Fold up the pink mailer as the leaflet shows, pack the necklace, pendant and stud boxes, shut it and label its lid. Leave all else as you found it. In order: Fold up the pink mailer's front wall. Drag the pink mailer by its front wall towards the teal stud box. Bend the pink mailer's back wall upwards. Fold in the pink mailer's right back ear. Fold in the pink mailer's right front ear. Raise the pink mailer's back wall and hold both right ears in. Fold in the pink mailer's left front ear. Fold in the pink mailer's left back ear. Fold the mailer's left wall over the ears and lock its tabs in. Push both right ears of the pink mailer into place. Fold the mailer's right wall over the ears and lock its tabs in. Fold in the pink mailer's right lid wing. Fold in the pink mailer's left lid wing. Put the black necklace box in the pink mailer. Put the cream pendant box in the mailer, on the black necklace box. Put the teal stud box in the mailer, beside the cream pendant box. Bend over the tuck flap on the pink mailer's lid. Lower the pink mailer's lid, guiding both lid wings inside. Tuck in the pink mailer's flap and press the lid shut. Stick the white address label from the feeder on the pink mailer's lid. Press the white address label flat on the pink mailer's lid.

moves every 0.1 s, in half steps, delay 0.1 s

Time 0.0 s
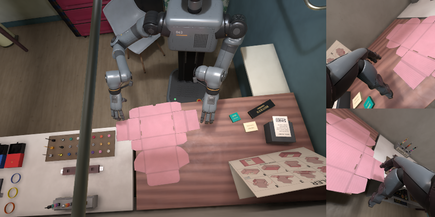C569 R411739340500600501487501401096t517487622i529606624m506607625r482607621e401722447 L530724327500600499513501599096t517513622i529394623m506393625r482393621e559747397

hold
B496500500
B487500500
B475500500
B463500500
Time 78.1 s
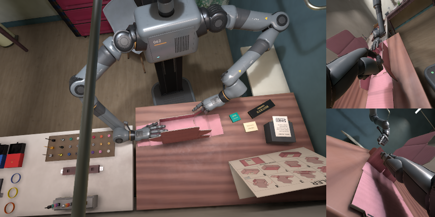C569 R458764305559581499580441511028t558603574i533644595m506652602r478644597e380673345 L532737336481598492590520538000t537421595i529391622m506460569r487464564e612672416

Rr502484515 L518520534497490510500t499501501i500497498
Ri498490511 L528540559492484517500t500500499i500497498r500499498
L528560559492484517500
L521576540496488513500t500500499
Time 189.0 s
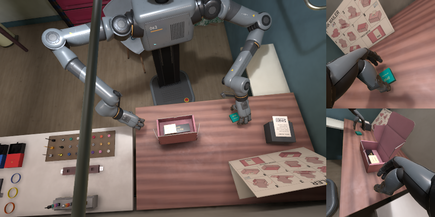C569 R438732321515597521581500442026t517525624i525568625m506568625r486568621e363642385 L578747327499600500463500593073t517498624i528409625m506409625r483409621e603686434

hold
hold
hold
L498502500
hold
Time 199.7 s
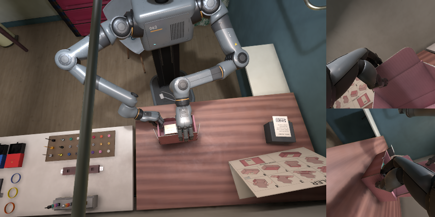C569 R464747317525589462596481520008t517534625i524558625m506558625r487558622e369659372 L499698292505589454490546588039t517482623i526427625m506426624r485426621e569691382

Rt502519494i500495497m500498498r500497499 Lt500496500i499506499m500504500r500506500
Rt502524492i499492496m500497498r500497499 Lt500496500i499506499m500504500r501506500
R500500500t502521493i499490496m500495498r500496498 Lt500496500i499505500m500504500r501506500
Rt502519493r500495498 Lt500496500m500504500r501506500
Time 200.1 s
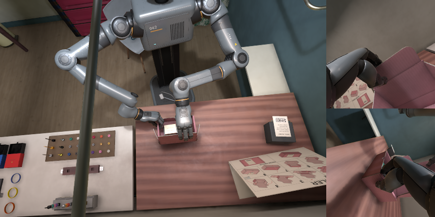C569 R463747317525589462596481520005t517536623i524557625m506558625r487557622e369659372 L499698292505589454490546588028t517477624i525435624m506431624r486434621e569691382

Lt500496500i500504500m500504500r501506500
Rm500495497r500496498 Lt500495500i500505500m500504500r501506500
Lt500495500i500505500m500504500r501506500
Lt500495500i500505500m500504500r501506499
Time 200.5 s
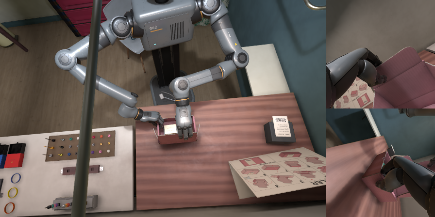C569 R463747317525589462596481520005t517536624i524557625m506557625r487557621e369659372 L499698292505589454490546588018t517472624i525440625m506436624r486441621e569691382

Lt500495500i499505500m500504500r500506499
Lt500495500i499505500m500504500
Lt500499500i500505500m500504500r500501500
L502498500m500505501
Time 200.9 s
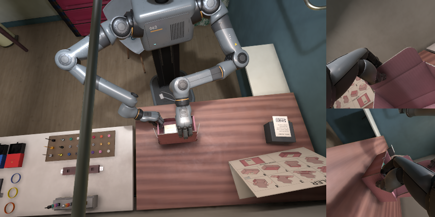C569 R463747317525589462596481520005t517536623i524557625m506558624r486558621e369659372 L499698292505589454490546588007t517467624i524446625m506442624r487446621e569691382

Lt500501499m500505500
Lm500505500
Lt501490498i500505498m500500499r500502499
Lt502483496i499508497m500501498
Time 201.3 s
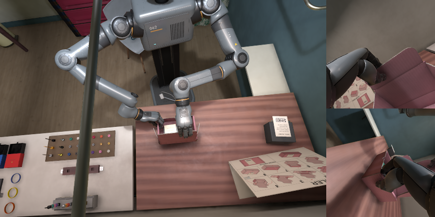C569 R463747317525589462596481520005t517536623i524557625m506558624r486558621e369659372 L499698292505589454490546588005t517469623i524448625m506447625r487447621e569691382

Lt502479494i499510496m500502498r500503499
hold
L500498504488500500500i499511496
L501500510473500497500r500504498
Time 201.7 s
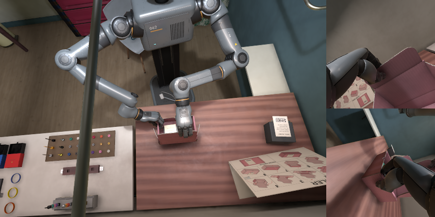C569 R463747317525589462596481520005t517536623i524557625m506558624r486558621e369659372 L499698292505589454490546588000t517465623i524450624m506448623r487447621e569691382

L501502512465500496500e517516520
L499504510463500497500e515516520
L499506508461500497500e510516519
L500508504461500497500
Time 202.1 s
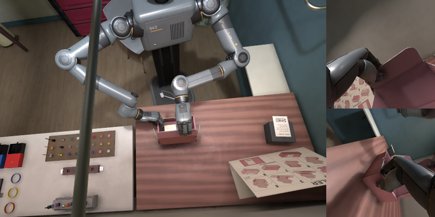C569 R463747317525589462596481520005t517537623i524558625m506558624r486558621e369659372 L499698294507577436492564576001t517466624i524449625m506448623r487448621e571694386

L502508502461500495500
L502508502461498495500
L504514500461498497500
L501524496461500497500
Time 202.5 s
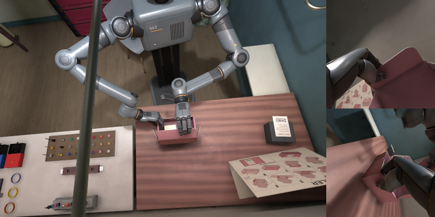C569 R463747317525589462596481519005t517537623i524558625m506558624r486558621e369659372 L499699294509554416494584553001t517466624i524449625m506448623r487447621e572699390

L503534494463500495500
L503544494469500496500e485508496
L503550496473500495500
Rt503518494i499488495r500497499 L503554496473500497500
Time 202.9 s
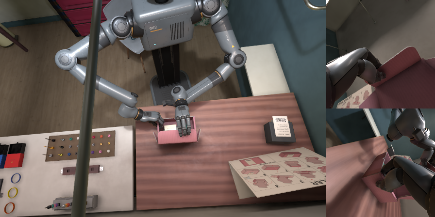C569 R463747317525589462596481519005t517537623i524558625m506558624r486558621e369659372 L498704293510534406496594533000t517464623i524450625m506448623r487447621e570700390

L505554493473498497500i499512495m500503498
L505552491471498496500
L503538494479500497500
L503522496
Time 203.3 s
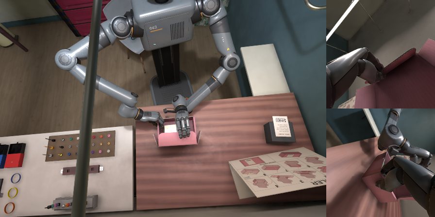C569 R463747317525589462596481519005t517537624i524558625m506558624r486558621e369659372 L499713292511512401499599512000t517463623i524448625m506447623r487448620e563704389

L504514498502500500500
hold
Rt502516495i499489496 Lt500487495i499512495r500502499
Rt501507498i500495498m500498499r500498499 L502498502514498502500t500494498i500506498m500502499r500501500
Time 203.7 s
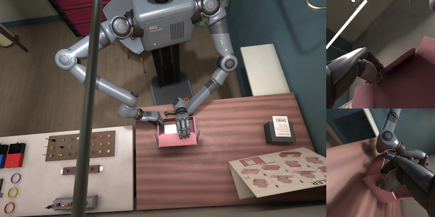C569 R463747317525589462596481519005t517537624i524558625m506558624r486558621e369659372 L499714292511507401499600507000t517463623i524447626m506447623r487448620e561704388

Rt500499500i500501500m500501500r500501500 L503478506529498502500t500501500i500499500m500499500r500499500
Rm500501500 L503466510537500503500
Rt500498500i500501500m500501500r500502500 L501460512537500503500t500501500i500498500m500498500r500498500e538486511
Rt500498500i500502500m500502500r500502500 L501458512535500504500t500502500i500497500m500497500r500498500e529484506
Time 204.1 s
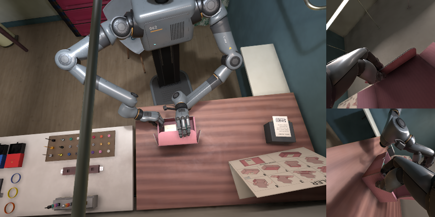C569 R463747317525589462596481519008t517535624i525560625m506560625r486559622e369659372 L499709294511527404497596527002t517464623i524446626m506446623r487447621e567703391

Rt500496500i500504500m500504500r500504500 L500458512533500504500t500504500i500496500m500496500r500496500
R500484504t500490500i501510500m500509500r499508500 L497460521533500504500t500511500i501489500m500490501r499489500
R499464510t500488500i501513499m500510500r499511500 L496458533531500504500t500517499i502484499m500487501r499485500
R498454514i501508500 L495458543529500502500t500518500m500487501
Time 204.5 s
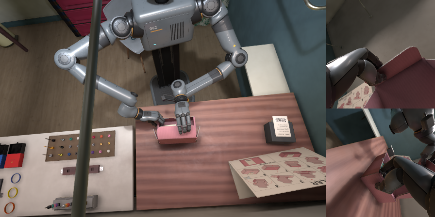C569 R463744318525589462596481519026t517526624i526570625m506568625r486568622e368656373 L498700299509553415494585552023t517475623i525436625m506436624r486436621e573700393

R500452514i500502500 L496462547529500502500t500509500i501488499m500489500r499490500e506494499
R501466510 L496476533520500501500t500501500m500493500r499492500
Rr500500499
R500500498 L500500500i500499500
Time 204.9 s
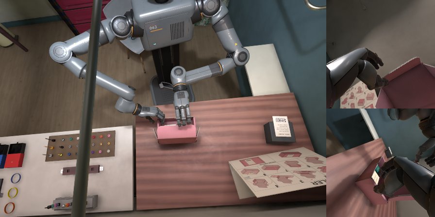C569 R463736320525589462596481520033t517522624i526572625m506572625r485572622e366652376 L497695307508564424493577564042t517483623i526424624m506425624r485425621e574700393

hold
hold
R484494500505508493500t500496500i500504500m500504500r500504500 L514498500503508506500
R463488497512516484500 L534498502506522513500
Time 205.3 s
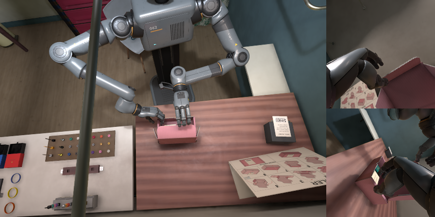C569 R463737320526589462596480519034t517521624i526572625m506572625r485572621e366652376 L497695307507565424493576564042t517482623i526424624m506424624r485424621e574700393

R455486498515520478500 L547498504508530519500
R456484500517522476500 L549498506508532519500
R457484497517522478500 L543498505506528517500e564464559
R463484497516518480500 L539500503506526517500
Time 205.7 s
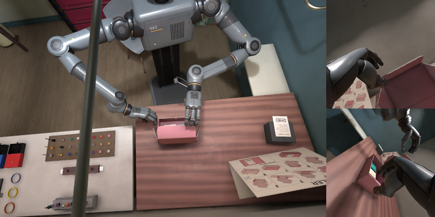C569 R452732320536588468592462498041t517518624i526576625m506575625r485576621e361652386 L507694308480568430499571570042t517482623i526424624m506424624r485424621e591693407

R467484496516518480500e484518536 L538502501508526517500
R473484491517518478500e481536545 L540500501508528517500
R474482487517520478500e485538538 L542498501506528517500
R483478480517522478500e488538532 L544500500506530517500
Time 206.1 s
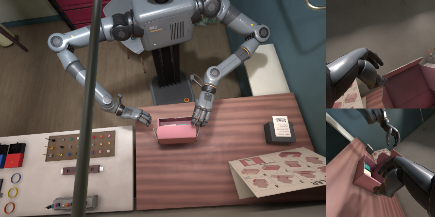C569 R447729318545585473585450483041t517518624i526576625m506576625r485576621e359655392 L514695308460569439505568573042t517482623i526424624m506424624r485424621e598688416

R495476472517522476500e493538521 L544502500508532519500
R503476463517522476500e497540510 L542504501508532519500
R511474458517522476500e500542504 L541508493508530519500
R515474458515522478500e504546501 L537528471508526517500
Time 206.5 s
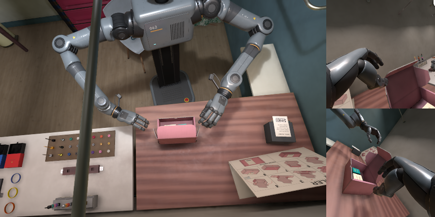C569 R447722311557579476568439460041t517518624i526576625m506576625r485576621e357666397 L524695309436564458514564576042t517482623i526424624m506424624r485424621e602683423

R517472458515522478500e506540497 L526546448505520511500
R517472458517522476500e505532495 L512562432503512506500
R515472458517524476500e507528493 L500562434
R517472458517524476500e508522487 L497536460
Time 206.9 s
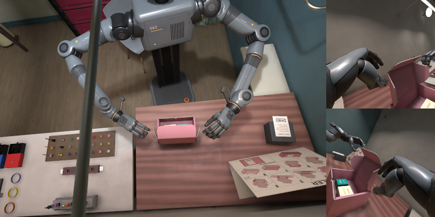C569 R450717302564572476551435443041t517518624i526576625m506576625r485576621e358672396 L528706298428561467518563576042t517482623i526424624m506424624r485424621e598687415

R517470462515522476500e508512483 L499510490
R517466462515522476500e507502479
R516470466515520478500e507494477
R509484479508512487500e504494485
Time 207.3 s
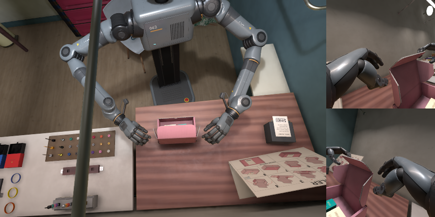C569 R454709293574562473526437427041t517518624i526576625m506576625r485576621e361674391 L528709295428561466518563576042t517482623i526424624m506424624r485424621e595690411

Re501498496 L500500498
hold
hold
hold
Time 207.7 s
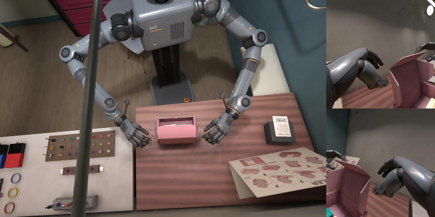C569 R454709291574561472524437426041t517518624i526576625m506576625r485576621e361674390 L527709295429561466518563576042t517482623i526424624m506424624r485424621e595690411

R504500501 L498500500
R525502503 L478502501
R545504506 L456504503
R554506509e511476462 L446506505
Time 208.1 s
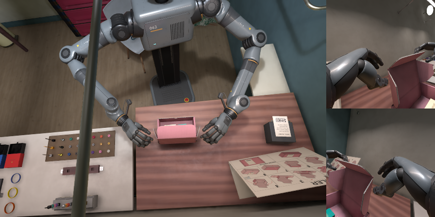C569 R458709292574561472524437426041t517518624i526576625m506576625r485576621e361673389 L524709295429561466518563576042t517482623i526424624m506424624r485424621e594690410

R552508510 L450508506
R533508508498500500500 L468510506498500500500
R511514507 L487514506
R503518508498500500500 L497516504498500500500t500500501
